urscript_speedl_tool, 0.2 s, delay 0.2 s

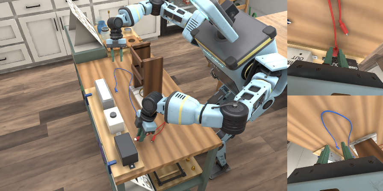R -175 791 1201, 1 91 -41, 100 -1 0, 38. L -33 865 676, -27 96 -11, 37 0 -93, 17. Base. Camera 906, -1 67 74, 100 2 0

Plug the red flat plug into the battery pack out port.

speedl(in_tool([0.000, 0.000, 0.000, 0.00, 0.00, 0.00]), a=5) # right
rq_move(167) # right
speedl(in_tool([-0.024, 0.022, 0.003, 0.00, 0.00, 0.00]), a=5) # left
rq_move(254) # left
set_base([0.000, 0.000, 0.00])
